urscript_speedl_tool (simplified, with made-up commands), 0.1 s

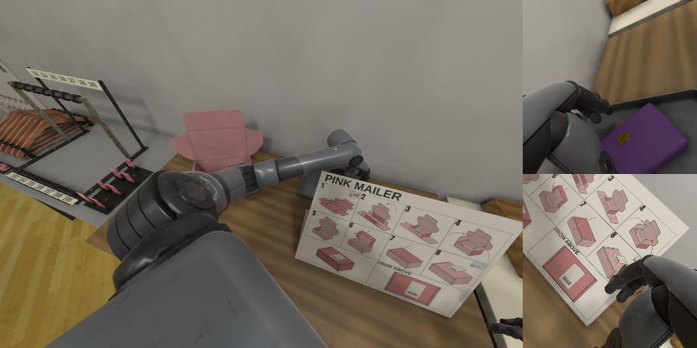R 471 466 -42, 1 98 18, 6 -18 98, 73, tips 17 2 123, 28 92 125, 6 91 125, -17 91 121. L 370 552 454, 1 100 -6, -99 0 -17, 91, tips 17 7 123, 28 -100 125, 6 -101 125, -17 -101 121. Base. Head 49 48. Camera 1382, 0 74 67, 100 0 0

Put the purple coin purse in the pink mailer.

right: speedl(in_tool([0.000, 0.000, 0.000, 0.00, 0.00, 0.00]), a=5)
right: rq_move(61)
right: set_thumb([0.000, 0.000, 0.000])
right: set_index([0.000, 0.000, 0.000])
right: set_middle([0.000, 0.000, 0.000])
right: set_ring([0.000, 0.000, 0.000])
left: speedl(in_tool([0.009, 0.002, 0.086, -0.04, -0.05, -0.04]), a=5)
left: rq_move(13)
left: set_thumb([0.000, 0.000, 0.000])
left: set_index([0.000, 0.000, 0.000])
left: set_middle([0.000, 0.000, 0.000])
left: set_ring([0.000, 0.000, 0.000])
set_base([0.000, 0.000, 0.00])
set_head([0.00, 0.00])
